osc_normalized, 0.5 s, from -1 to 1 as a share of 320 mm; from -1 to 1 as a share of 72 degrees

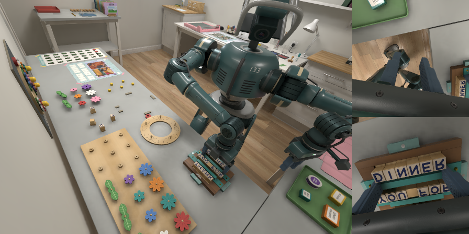R 428 99 35, 0 -1 -100, 25 97 -1, 99. L 332 331 128, 1 1 -100, 76 -65 0, 34. Base. Camera 864 122 598, -66 -35 -66, -57 82 13

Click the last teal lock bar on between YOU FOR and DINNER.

[0.000, 0.000, 0.014, -0.003, 0.001, -0.003, -1.00, 0.000, 0.000, 0.000, 0.000, 0.000, 0.000, 0.38, 0.000, 0.000, 0.000]
